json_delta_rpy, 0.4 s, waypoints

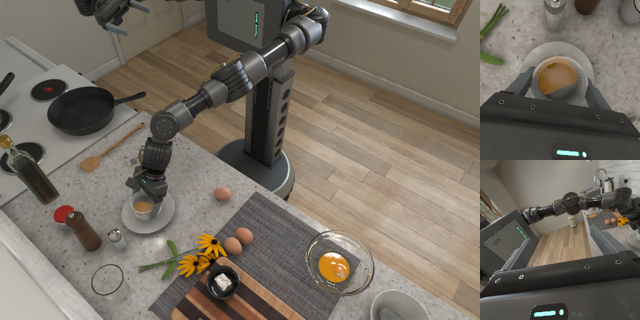R 453 -182 408, -18 98 -7, 97 16 -19, 110. L 805 153 59, 43 -7 -90, -14 -99 1, 89. Camera 1055 721 959, -50 -38 -77, -62 78 1

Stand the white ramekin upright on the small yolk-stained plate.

{"right": {"position": {"x": -0.1, "y": -0.2, "z": 0.0}}, "left": {"position": {"x": 0.8, "y": -0.4, "z": -20.2}, "rotation": {"roll": 0.3, "pitch": -0.4, "yaw": 0.0}, "grip": 0.72}}
